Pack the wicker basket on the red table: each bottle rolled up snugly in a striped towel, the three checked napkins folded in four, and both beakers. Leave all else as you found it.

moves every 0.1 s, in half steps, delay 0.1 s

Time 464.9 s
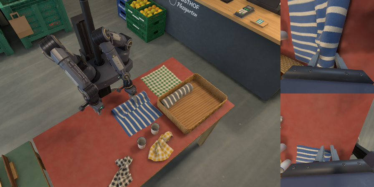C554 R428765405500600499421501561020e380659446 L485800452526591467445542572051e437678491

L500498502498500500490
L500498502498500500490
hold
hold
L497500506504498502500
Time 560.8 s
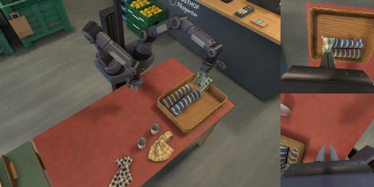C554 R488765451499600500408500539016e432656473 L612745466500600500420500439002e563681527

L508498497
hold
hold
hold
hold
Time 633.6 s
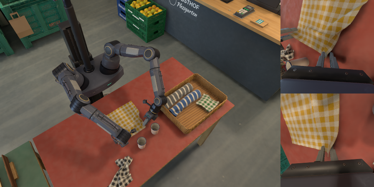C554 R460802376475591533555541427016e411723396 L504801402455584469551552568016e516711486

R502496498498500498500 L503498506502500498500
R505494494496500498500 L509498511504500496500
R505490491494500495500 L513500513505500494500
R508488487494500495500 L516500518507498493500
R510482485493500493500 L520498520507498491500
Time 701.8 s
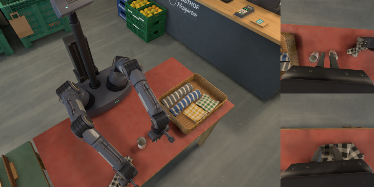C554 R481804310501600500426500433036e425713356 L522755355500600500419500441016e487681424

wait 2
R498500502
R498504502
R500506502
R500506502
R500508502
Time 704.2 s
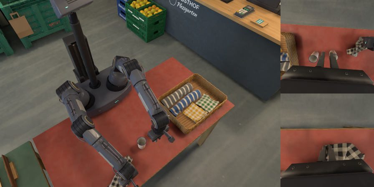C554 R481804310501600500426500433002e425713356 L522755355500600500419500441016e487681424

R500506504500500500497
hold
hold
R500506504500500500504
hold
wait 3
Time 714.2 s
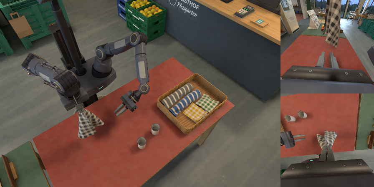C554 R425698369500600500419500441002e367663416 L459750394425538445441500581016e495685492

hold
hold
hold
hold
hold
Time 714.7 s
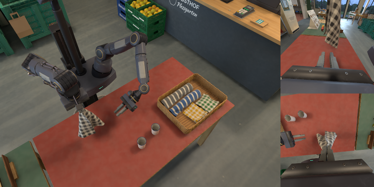C554 R425698369500600500419500441002e367663416 L459750394425538445441500581016e495685492

hold
hold
hold
hold
hold
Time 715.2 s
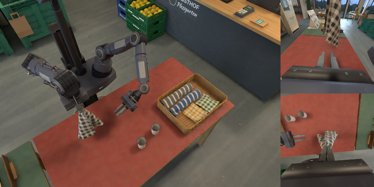C554 R425698369500600500419500441002e367663416 L459750394425538445441500581016e495685492

hold
hold
hold
hold
hold
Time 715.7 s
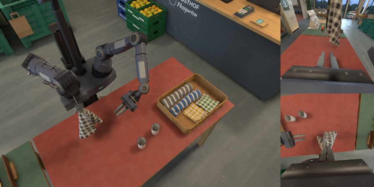C554 R425698369500600500419500441002e367663416 L459750394425538445441500581016e495685492

hold
hold
hold
hold
hold
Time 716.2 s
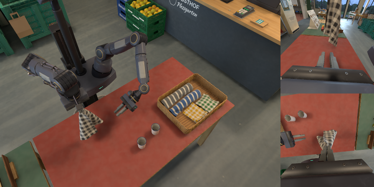C554 R425698369500600500419500441002e367663416 L459750394425538445441500581016e495685492

hold
hold
hold
hold
hold
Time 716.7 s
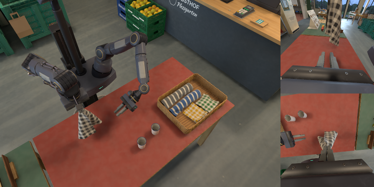C554 R425698369500600500419500441002e367663416 L459750394425538445441500581016e495685492

hold
hold
hold
hold
hold
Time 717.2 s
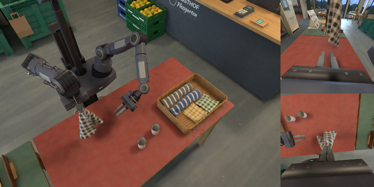C554 R425698369500600500419500441002e367663416 L459750394425538445441500581016e495685492

hold
hold
hold
hold
hold
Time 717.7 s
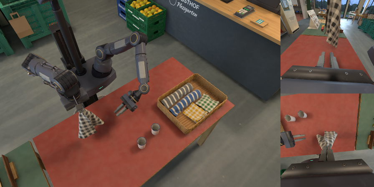C554 R425698369500600500419500441002e367663416 L459750394425538445441500581016e495685492

hold
hold
hold
hold
hold
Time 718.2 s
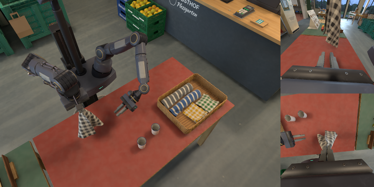C554 R425698369500600500419500441002e367663416 L459750394425538445441500581016e495685492

hold
hold
hold
hold
L494498497500500500514
L491496491498500502500
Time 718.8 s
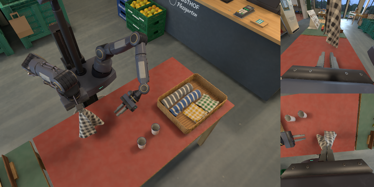C554 R425698369500600500419500441002e367663416 L459750394425538445441500581016e495686492

L486494482496500504500
L481492476495500506500
L473490469495500508500
L470488464495500508500
L468490462495500508500
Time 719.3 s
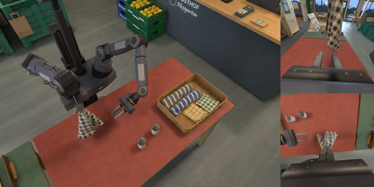C554 R425698369500600500419500441002e367663416 L455749388424533444441500581030e495689488

L468490464493500509500
L469492468493500507500
L471494471
L471496473498498502500
L472500479
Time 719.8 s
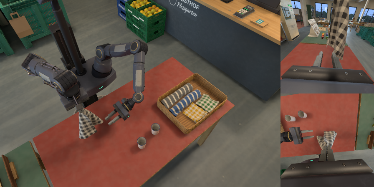C554 R425698369500600500419500441002e367663416 L446747378422525443441500581030e494694479

L474502481500500502500
L474502483
L476502485
L479502488
L485500492
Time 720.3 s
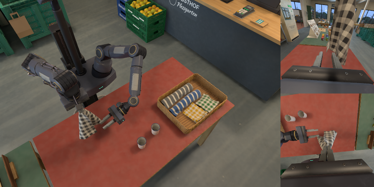C554 R425698369500600500419500441002e367663416 L440747372422524443441500581030e492697475

L491498495
hold
hold
L500500502
hold
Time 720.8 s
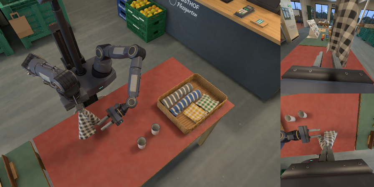C554 R425698369500600501419500441002e367663416 L438747371422524443441500581030e492697474

hold
hold
hold
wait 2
L498498502
L494500499
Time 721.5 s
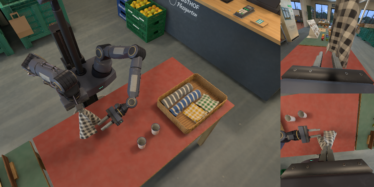C554 R425698369500600501419500441002e367663416 L438748371422524443441500581030e492697474

L488500497
L483502492
L479502488
L477504487
L477504487
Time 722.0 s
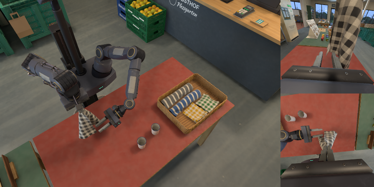C554 R425698368500600500419500441002e367663416 L434749368422524443441500581030e490699471

L477504487
L477502487
L483502490
L489502495
hold
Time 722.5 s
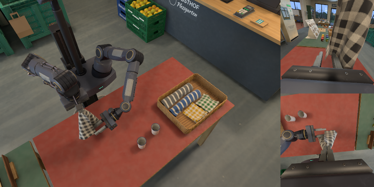C554 R425698368500600501419500441002e367663416 L429750364422524443441500581030e488700467

L498498502
Le494494497
hold
hold
hold
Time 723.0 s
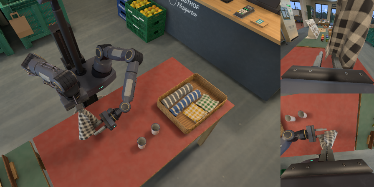C554 R425698369500600501419500441002e367663416 L429750364422524443441500581030e488699467

hold
hold
hold
hold
hold
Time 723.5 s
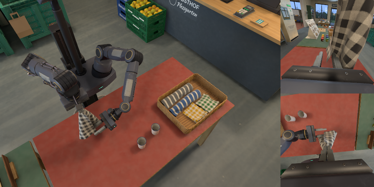C554 R425698368500600501419500441002e367663416 L429750364422524443441500581030e488699467

hold
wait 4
L498498502498500498494
hold
L498498502500500500494
L500498502500500500494
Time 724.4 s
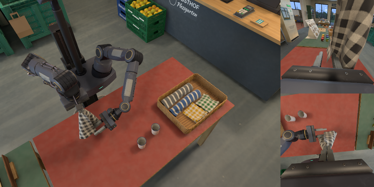C554 R425698369500600501419500441002e367663416 L428750364422524443441501581024e488699467

L500500502500500500494
hold
L500498502500500500494
hold
L500498502500500500494
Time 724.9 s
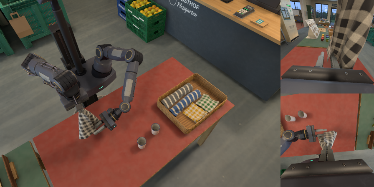C554 R425698368500600501419500441002e367663416 L429750364422524443441500581018e488699467

hold
L498498504500500500494
L498498504500500500496
L500498502
L500500502500500500497
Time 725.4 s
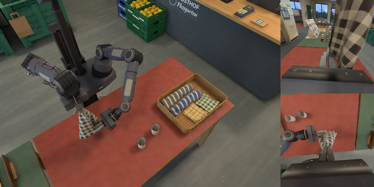C554 R425698369500600501419500441002e367663416 L428750364422524443441500581005e488699467

hold
hold
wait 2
R498500504500498498500 L502498504500500498504
R496500504500496496500 L505496509502500496500
R493502505503494494500 L509496513505500494500
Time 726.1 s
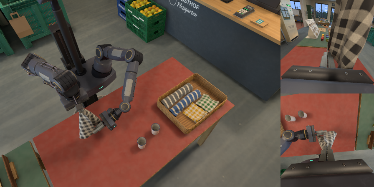C554 R425698369501600501420501440002e366663416 L429750365422525443441500581002e487698467

R493504507505492492500 L512496517505500492500
R491504507505488491500 L517494524507500489500
R489504507506484487500 L521492529510500487500
R487506509506482485500 L524492533512500485500
R485506510508480483500 L526494535512500483500
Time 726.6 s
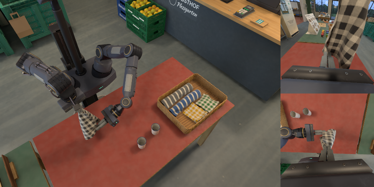C554 R423700370510599506428511431002e358661416 L434749371425537445441500580002e485689472

R485508510508480483500 L528492537512500481500
R485508510508480483500 L526492537514502481500
R485508512506480481500 L522490539514502481500
R482508514506480481500 L520488538514500481500
R480510516506480483500 L516488540514500479500
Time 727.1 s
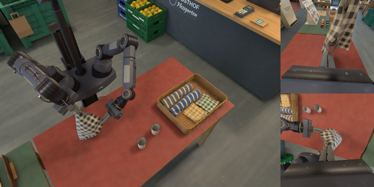C554 R419702372524596516446527421002e348660417 L441747380433555451441500581002e479676479

R480512518504480480500 L513486542514500479500
R480512520504482480500 L507484543514500479500
R478512520504482478500 L503484545514500479500
R478512520502482478500 L503484543514500479500
R477514522502482480500 L503484543516500480500
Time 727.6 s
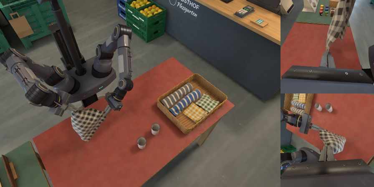C554 R413706377538589526467539414002e338659422 L443743392445573459441500580002e469665487

R477514524502482480500 L501482544517500478500
R477516522502482478500 L499484544517502478500
R475520523502482478500 L497484546516502480500
R473522525500482480500 L495484546516500480500
R473524527500484480500 L491486547515500477500
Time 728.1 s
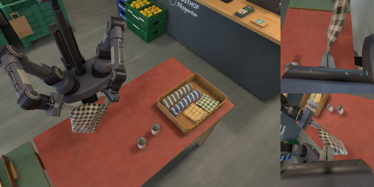C554 R407711382550579535491545411002e332657427 L443739403461588472441500581002e460658493

R473528529500486478500 L487488547515500477500
R473532529498486478500 L485488547517500478500
R472534531498486478500 L482488548519500478500
R472534531498486480500 L483488546517500478500
R470534531496486479500 L481488546517500478500
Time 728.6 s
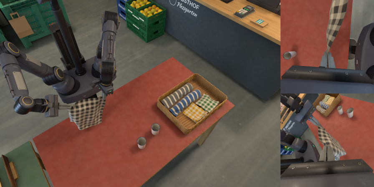C554 R399720390560568542513544411002e328656431 L440736416481597486441500580002e452654499

R470534533498488482500 L479492548514500479500
R470532535498490484500 L479498548512500483500
R472532537499490488500 L479504546510500487500
R474530537499492492500 L477510544507500491500e482494514
R474526535499496494500 L475514540507500495500
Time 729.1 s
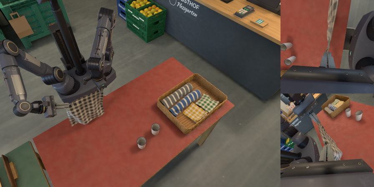C554 R391730398565559548528540413002e327656434 L434735428497600497441501580002e447652503

R474522533 L476514536504500496500
R481518528500498500500 L483514530
R485514523 L485514524
R490510517 L490510517
R493506511 L493504511
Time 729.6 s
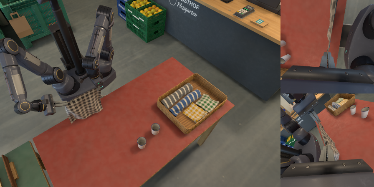C554 R386735406566557549530539413002e326655437 L428740435500600500441500580002e446651506

R495502508 L497502508
L500500504
hold
hold
hold
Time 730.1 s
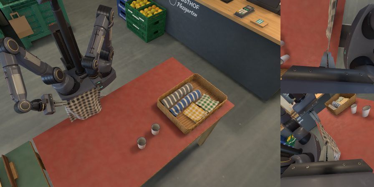C554 R385736407566557549530539413002e326655437 L428740436500600500441500580002e446651506

R500498502
hold
L502498504
hold
hold
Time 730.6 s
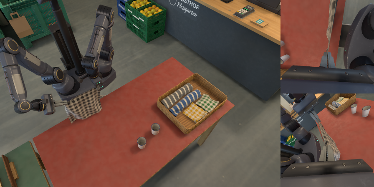C554 R385736406566557549530539413002e326655437 L428740436500600500441500580002e446651506

hold
hold
hold
hold
hold
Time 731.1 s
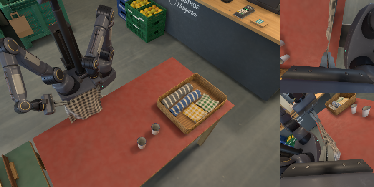C554 R385736406566557549530539413002e326655437 L428740436500600500441500580002e446651506

hold
hold
hold
hold
hold
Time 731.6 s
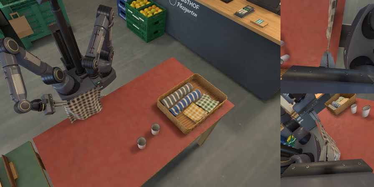C554 R385736406566557549530539413002e326655437 L428740436500600500441500580002e446651506

hold
hold
R502502500 L502502500
R504506496500502502500 L504508498502500502500
R509512489501504506500 L507514493506500503500
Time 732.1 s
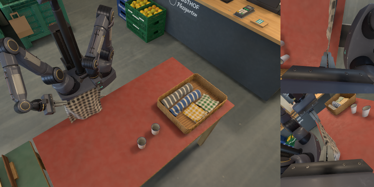C554 R385736406566557549530539413002e326655437 L428741436500600500441500581002e446651505

R514518485503506508500 L509518489506500505500
R516526480503506508500 L514524485508502505500
R517528478503508510500 L516526482508500505500
R519528476503510512500 L516528480506500505500
R519528476503510512500 L516526480506500505500
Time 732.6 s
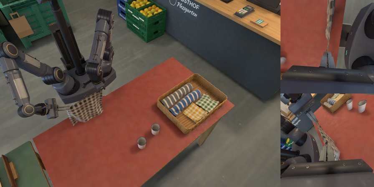C554 R389743400564562546521544413002e327658428 L431747431495600507441491580002e447654495

R519530476505508511500 L519526478506500505500
R519530476505508511500 L519528476506500505500
R519528476503510512500 L519528476504500504500
R519528476503510512500 L519528478504500502500
R519530476505510511500 L518528480504500502500
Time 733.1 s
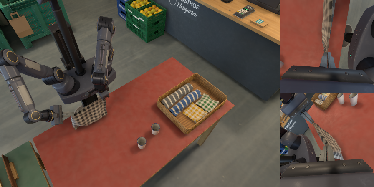C554 R395751393560567544509549413002e330662419 L436755424491599512442485580002e449658484

R519530476505510511500 L517528478506500505500
R519530478503510510500 L517528478506500505500
R519530478503510510500 L516528480504500502500
R519530478503510510500 L516528480504500502500
R519530476503510510500 L517530478504500502500
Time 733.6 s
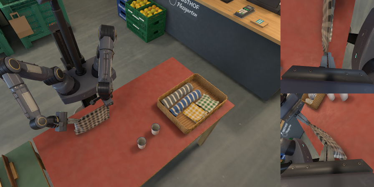C554 R400760386557571541496553415002e334667410 L441763418488598517442479579002e451665474

R517530478505510511500 L518530480504500504500
R519530478505510511500 L516528480504500504500
R519530478503510510500 L516528480504500502500
R517530478503510510500 L516528480504500502500
R517530478503510510500 L519530478504500502500
